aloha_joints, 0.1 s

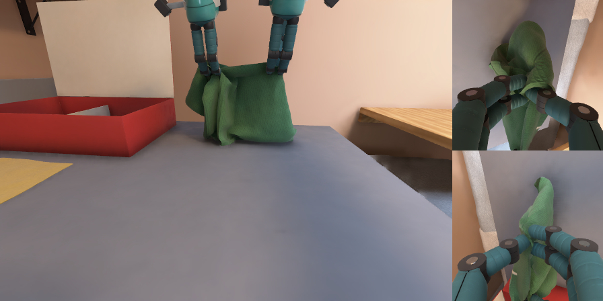R joints 137 43 -104 81 -83 62 67, 640 -27 975, 41 5 -91, -91 2 -41, 0, tips 0 -6 143, 12 9 145, -12 8 145. L joints 133 54 -102 88 -87 63 63, 645 106 971, 42 -5 -91, 91 2 42, 0, tips 0 6 142, 12 -8 145, -12 -7 144. Torso joints 402. Base. Head 8 22. Camera 190 13 966, 92 13 -37, 14 -99 0
[2.320, 0.950, -1.774, 1.539, -1.511, 1.096, 1.107, 0.00, 0.000, 0.006, 0.142, 0.012, -0.008, 0.145, -0.012, -0.007, 0.144, 2.383, 0.747, -1.813, 1.422, -1.441, 1.089, 1.176, 0.00, 0.000, -0.006, 0.143, 0.012, 0.009, 0.145, -0.012, 0.008, 0.145, 0.402, 0.000, 0.000, 0.000, 0.138, 0.384]

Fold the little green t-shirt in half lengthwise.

[2.314, 0.978, -1.786, 1.633, -1.548, 1.080, 1.179, 0.00, 0.000, -0.009, 0.134, 0.012, 0.005, 0.139, -0.012, 0.006, 0.138, 2.383, 0.765, -1.826, 1.511, -1.472, 1.072, 1.250, 0.00, 0.000, 0.010, 0.134, 0.012, -0.006, 0.138, -0.012, -0.005, 0.138, 0.402, 0.000, 0.000, 0.000, 0.139, 0.384]
